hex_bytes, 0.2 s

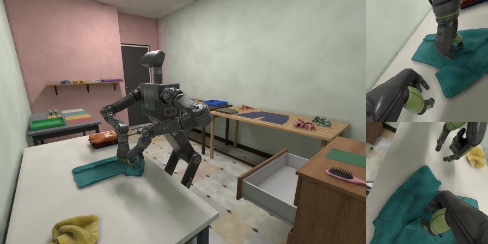R -375 559 1059, -9 93 37, 19 38 -91, 8, tips 15 30 124, 15 63 125, 7 44 74, -10 41 64, -22 39 58. L -271 506 903, 8 100 5, 99 -8 6, 13, tips 15 -27 124, 15 -66 126, 6 -44 75, -10 -40 66, -21 -39 60. Base. Camera 1370, -1 27 96, 100 2 0

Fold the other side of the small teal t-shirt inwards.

7FD8087FF800800800EDB7FF8137FF800800800800800800800800814800800800800800800800800800DDD800800800800800800800800800800800800800800800800800800
